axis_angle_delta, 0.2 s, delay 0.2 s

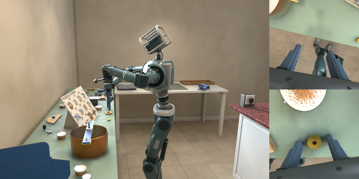R 500 -170 17, -1 0 -100, 44 -90 0, 54. L 349 370 255, -1 0 -100, 27 -96 0, 56. Base. Camera -54 1792 654, 15 -96 -22, -99 -15 1

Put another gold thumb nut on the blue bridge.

right position: 0.0 0.0 -0.3; rotation: 0.10 -0.99 0.03 0.1; gripper: 1.4
left rotation: -0.09 0.96 -0.28 0.1; gripper: 5.3
base: 0.0 0.0 0.0
